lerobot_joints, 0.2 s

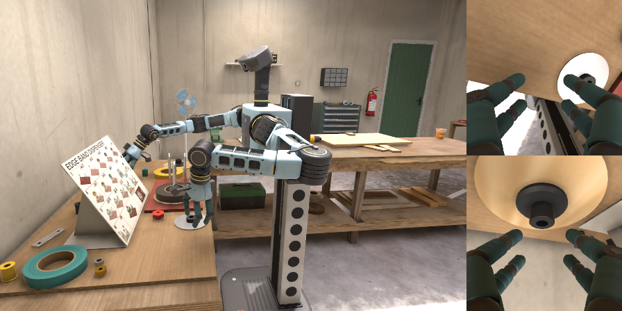R joints 75 31 -79 76 -121 51 117, 689 -103 912, 61 27 -74, -40 92 0, 50, tips 19 -33 131, 19 33 131, -19 33 131, -19 -33 131. L joints 118 109 -117 126 -88 86 -48, 338 389 908, 9 -20 -98, 39 -89 22, 44, tips 18 30 131, 19 -30 131, -19 -30 131, -19 30 131. Torso joints 656. Base. Camera 336 1197 1322, -13 -96 -26, -99 13 2
{"right_j1.pos": 74.9, "right_j2.pos": 30.8, "right_j3.pos": -79.0, "right_j4.pos": 75.7, "right_j5.pos": -120.6, "right_j6.pos": 50.8, "right_j7.pos": 116.6, "right_grip.pos": 45, "right_thumb_x.pos": 18.5, "right_thumb_y.pos": -33.0, "right_thumb_z.pos": 130.9, "right_index_x.pos": 18.6, "right_index_y.pos": 33.0, "right_index_z.pos": 130.8, "right_middle_x.pos": -18.6, "right_middle_y.pos": 32.9, "right_middle_z.pos": 131.4, "right_ring_x.pos": -18.6, "right_ring_y.pos": -32.8, "right_ring_z.pos": 130.9, "left_j1.pos": 117.6, "left_j2.pos": 108.7, "left_j3.pos": -116.9, "left_j4.pos": 125.8, "left_j5.pos": -88.1, "left_j6.pos": 85.9, "left_j7.pos": -47.6, "left_grip.pos": 40, "left_thumb_x.pos": 18.0, "left_thumb_y.pos": 30.0, "left_thumb_z.pos": 130.7, "left_index_x.pos": 18.6, "left_index_y.pos": -30.3, "left_index_z.pos": 131.3, "left_middle_x.pos": -18.6, "left_middle_y.pos": -30.3, "left_middle_z.pos": 130.5, "left_ring_x.pos": -18.6, "left_ring_y.pos": 30.0, "left_ring_z.pos": 130.9, "t1.pos": 656.2, "forward.pos": 0.0, "left.pos": 0.0, "turn_left.pos": 0.0}

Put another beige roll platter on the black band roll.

{"right_j1.pos": 74.7, "right_j2.pos": 30.0, "right_j3.pos": -79.1, "right_j4.pos": 74.2, "right_j5.pos": -120.5, "right_j6.pos": 50.2, "right_j7.pos": 116.0, "right_grip.pos": 45, "right_thumb_x.pos": 18.5, "right_thumb_y.pos": -33.1, "right_thumb_z.pos": 130.8, "right_index_x.pos": 18.6, "right_index_y.pos": 32.9, "right_index_z.pos": 130.9, "right_middle_x.pos": -18.6, "right_middle_y.pos": 32.9, "right_middle_z.pos": 131.4, "right_ring_x.pos": -18.6, "right_ring_y.pos": -32.6, "right_ring_z.pos": 131.6, "left_j1.pos": 117.6, "left_j2.pos": 108.6, "left_j3.pos": -116.9, "left_j4.pos": 125.8, "left_j5.pos": -88.2, "left_j6.pos": 86.0, "left_j7.pos": -47.5, "left_grip.pos": 39, "left_thumb_x.pos": 18.1, "left_thumb_y.pos": 30.2, "left_thumb_z.pos": 130.8, "left_index_x.pos": 18.6, "left_index_y.pos": -30.2, "left_index_z.pos": 131.4, "left_middle_x.pos": -18.6, "left_middle_y.pos": -30.6, "left_middle_z.pos": 130.5, "left_ring_x.pos": -18.6, "left_ring_y.pos": 30.4, "left_ring_z.pos": 130.9, "t1.pos": 656.1, "forward.pos": 0.0, "left.pos": 0.0, "turn_left.pos": 0.0}
